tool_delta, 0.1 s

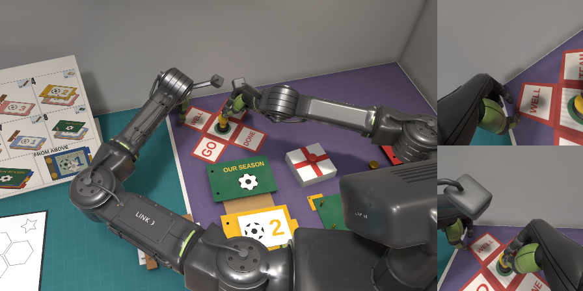R 21 814 736, -57 82 2, 3 -1 100, 0, tips 15 38 125, 17 51 125, 7 44 74, -10 40 66, -21 39 59. L -103 852 759, 2 100 -5, 26 -6 -96, 12, tips 15 -28 124, 15 -66 125, 7 -43 75, -10 -40 66, -21 -39 59. Base. Camera 885, 0 80 61, 100 0 0

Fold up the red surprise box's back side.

Rt500504499i500497499m500500500r500500500l500500499 L500500500500500500499t500500500i500500500m500500500r500500499l500500500
